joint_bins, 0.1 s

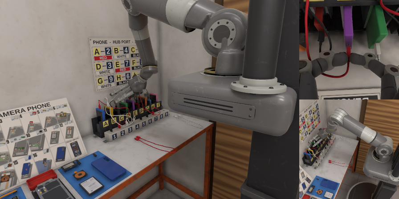R joints -5 61 -35 98 -43 -47 -11, 764 -203 961, 69 3 -72, 4 100 8, 1, tips 0 -15 157, 30 126 155, 0 10 159, -30 126 155. Torso joints 906. Base. Camera -153 535 1267, 68 -68 -27, -72 -70 -4

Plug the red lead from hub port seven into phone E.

128 128 128 128 128 128 128 0 128 128 128 128 128 128 128 128 128 128 128 128 128 128 128 128
